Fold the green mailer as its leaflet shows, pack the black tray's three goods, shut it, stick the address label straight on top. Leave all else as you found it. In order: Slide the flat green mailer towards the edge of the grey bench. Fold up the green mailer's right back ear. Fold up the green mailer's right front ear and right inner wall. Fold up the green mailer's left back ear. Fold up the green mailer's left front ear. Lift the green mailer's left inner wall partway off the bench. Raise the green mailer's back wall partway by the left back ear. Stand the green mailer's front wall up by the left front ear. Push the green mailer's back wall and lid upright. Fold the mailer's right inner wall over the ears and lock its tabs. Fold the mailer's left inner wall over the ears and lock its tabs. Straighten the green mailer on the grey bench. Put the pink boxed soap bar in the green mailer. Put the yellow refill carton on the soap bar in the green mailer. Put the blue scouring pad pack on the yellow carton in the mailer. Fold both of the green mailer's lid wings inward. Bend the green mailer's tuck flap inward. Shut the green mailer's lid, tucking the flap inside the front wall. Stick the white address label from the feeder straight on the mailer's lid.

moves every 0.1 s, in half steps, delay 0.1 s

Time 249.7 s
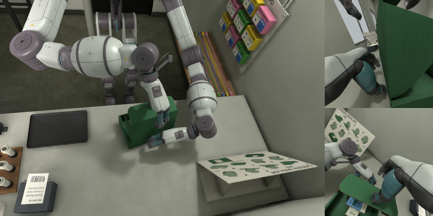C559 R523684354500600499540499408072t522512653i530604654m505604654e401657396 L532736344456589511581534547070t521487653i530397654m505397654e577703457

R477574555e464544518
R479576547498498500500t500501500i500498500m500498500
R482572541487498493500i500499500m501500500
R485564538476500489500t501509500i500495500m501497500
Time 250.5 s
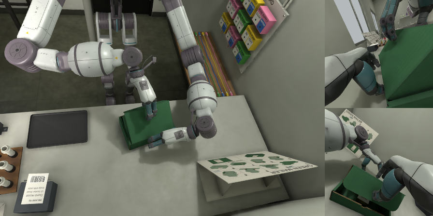C559 R516708370510597478539476411060t521519653i529597654m506600655e385677405 L532736343456589510581534547070t520487653i530397654m505397654e577703457

R496524509476500489500
R497520506477500492500 Lt501500500
R499518504479500492500 Lt502501501
R497522504480500490500
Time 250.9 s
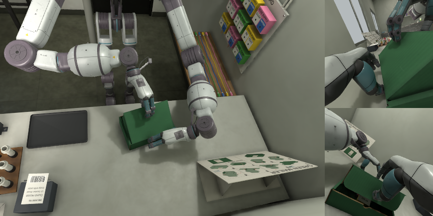C559 R515711372517591461537458417055t521520653i529595654m506596655e380683410 L532736344456589511582534547070t520487653i530397654m505397654e577703457

R497524506476500489500
R496528509476500489500e485534526
R497520504483500493500 Lt502500500
hold
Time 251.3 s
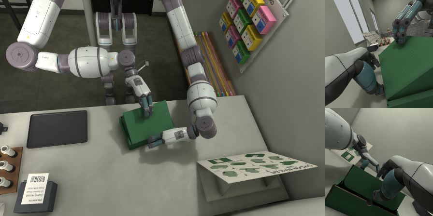C559 R514716374523582448533443425054t520521653i529594654m506596655e376690415 L532736343456589511582534547070t520488654i530397654m505397654e577703457

Rt501505500i500497500m500497500 Lt503500500
hold
hold
Rt501500500i500502500
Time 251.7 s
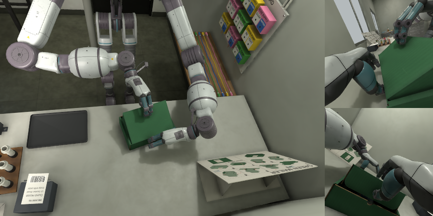C559 R514716374524582447533442425049t520523653i529592654m506594654e376691415 L533736343456589511582534547070t521487653i530397654m505397654e577703457

Ri501500500
R501510496502500500500i500496500m500496500 Lt503500500
R501522496504500503500m500495500
R500526498504500503500i500496500m500495500
R500524502t501506500i500499500m500501500
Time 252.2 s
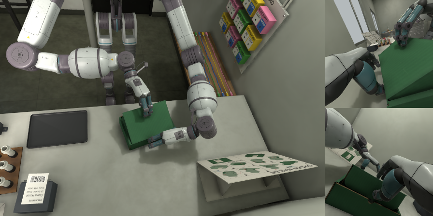C559 R514718374523583449534444424048t521521653i530589654m506590654e376691416 L533736343456589511582534547070t521487653i530397654m505397654e577703457

R499514506509500504500t501505500i500501500
R500504508520500510500i500502500e512480482 Lt503500500
R502500511530500514500t501500500i500505500m500503500e517468473 L500500500500500500500
R500506510534500515500t501497500i500506500m500504500e519470477 Lt503500500
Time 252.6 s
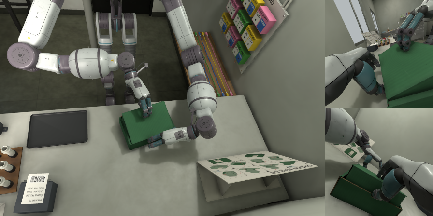C559 R514721376520587455536451420048t521523654i530591655m506592655e377691415 L532736343457589511582534547071t521488653i530397654m505397654e577703457

R498512510534500515500m500504500
R497518507530500514500
R499524506520498510500 Lt501500500
R499526504509500504500m500499499
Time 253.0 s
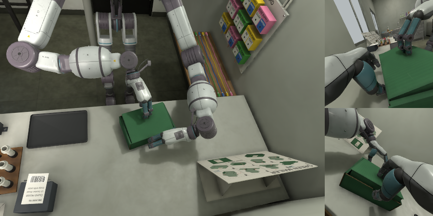C559 R513724379510597477539475412057t522520654i530596655m506599655e380686411 L533736343456589511582534546071t523488653i530397654m505397654e577703457

R498524502m500498499 Lt500499500
R498518500 Lt499499500
Rm500498500
hold
